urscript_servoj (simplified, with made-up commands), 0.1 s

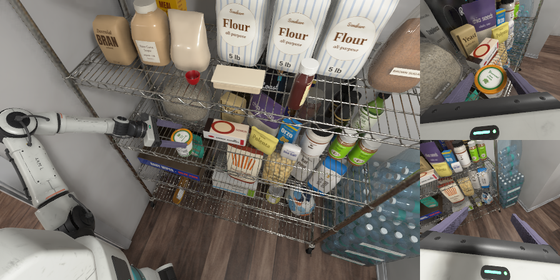R joints 5 61 23 137 -102 81 30, 437 -284 1049, 66 36 -66, 26 -93 -24, 128. L joints 15 123 -52 113 -142 -15 64, 461 507 988, 80 -17 -57, -20 -98 0, 97. Torso joints 346. Camera 330 -94 1782, 24 53 -81, 88 -47 -5
right: servoj([0.0810, 1.0689, 0.3978, 2.3976, -1.7805, 1.4201, 0.5163])
right: rq_move(0)
left: servoj([0.2572, 2.1463, -0.9026, 1.9645, -2.4712, -0.2544, 1.1212])
left: rq_move(61)
set_torso([0.346])

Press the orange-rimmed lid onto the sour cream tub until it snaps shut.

right: servoj([0.0828, 1.0703, 0.3957, 2.3977, -1.7808, 1.4196, 0.5177])
left: servoj([0.2587, 2.1436, -0.9047, 1.9640, -2.4721, -0.2534, 1.1195])
left: rq_move(36)
